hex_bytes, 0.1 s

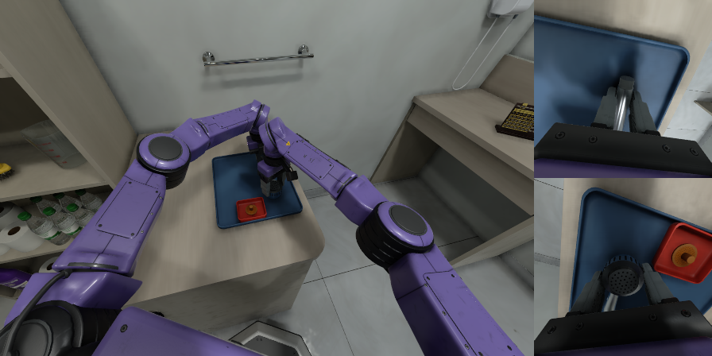R 22 520 436, 0 100 0, -75 0 -66, 58. L -13 542 581, 9 100 2, 97 -9 23, 24. Base. Head 16 48. Camera 564, 0 74 67, 100 0 0

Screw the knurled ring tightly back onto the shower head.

7FF800805800800800467800800800800800800D9A800800800800800
